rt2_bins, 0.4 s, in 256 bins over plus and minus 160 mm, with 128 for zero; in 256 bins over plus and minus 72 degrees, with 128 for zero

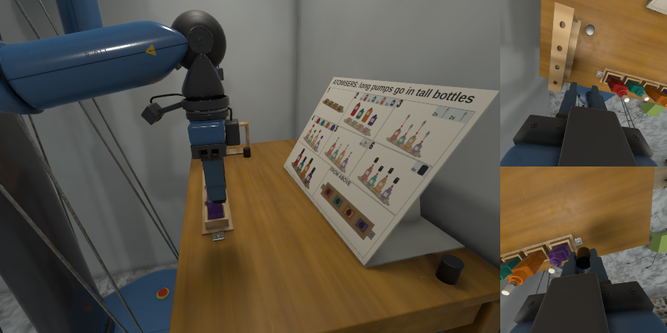R 340 -193 120, 0 -1 -100, -11 -99 0, 26. L 354 237 192, 0 0 -100, 8 -100 0, 27. Base. Camera 341 -562 315, 14 91 -40, 98 -18 -5

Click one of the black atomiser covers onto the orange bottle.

0 125 194 170 128 128 128 253 128 128 128 128 128 128 182 128 128 128
